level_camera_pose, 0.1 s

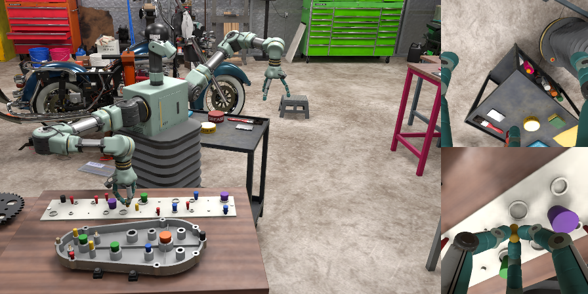R -359 861 1330, 0 100 0, -51 0 86, 10, tips 0 -13 146, 11 6 147, -11 6 146. L 275 609 1950, 0 100 0, -56 0 -83, 142, tips 0 82 147, 71 -41 147, -71 -41 147. Base. Camera 1909, 1 42 91, 100 -1 0
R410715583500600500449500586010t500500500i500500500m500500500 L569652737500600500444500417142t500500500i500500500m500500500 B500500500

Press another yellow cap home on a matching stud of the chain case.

R406707573500600500443500582000t500505497i495498497m506497497
